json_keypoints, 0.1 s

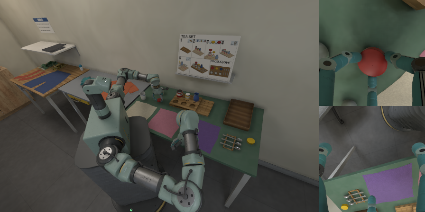R 410 -190 197, 0 0 -100, 0 100 0, 142, tips 0 -82 147, 71 41 147, -71 41 147. L 369 486 36, 7 7 -100, 31 -95 -4, 47, tips 0 33 146, 25 -14 146, -29 -16 146. Base. Camera 271 -587 892, 6 75 -66, 97 -19 -13
{"right": {"points": [409.9, -190.1, 317.0, 409.6, -271.3, 197.1, 409.6, -109.2, 196.9], "thumb": [0.0, -81.8, 146.7], "index": [70.7, 40.8, 146.7], "middle": [-70.7, 40.8, 146.7]}, "left": {"points": [360.5, 477.3, 155.0, 379.2, 453.6, 34.1, 358.1, 517.5, 37.1], "thumb": [0.0, 33.2, 146.2], "index": [25.2, -14.4, 145.6], "middle": [-28.8, -15.7, 145.9]}, "base": [0.0, 0.0, 0.000]}

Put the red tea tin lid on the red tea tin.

{"right": {"points": [409.6, -190.4, 317.0, 409.5, -271.4, 197.0, 409.5, -109.3, 197.1]}, "left": {"points": [360.5, 477.3, 155.1, 376.8, 460.6, 34.5, 360.4, 510.4, 36.8], "thumb": [0.0, 23.4, 143.2], "index": [19.3, -9.8, 143.1], "middle": [-20.4, -6.1, 142.7]}, "base": [0.1, 0.0, 0.000]}
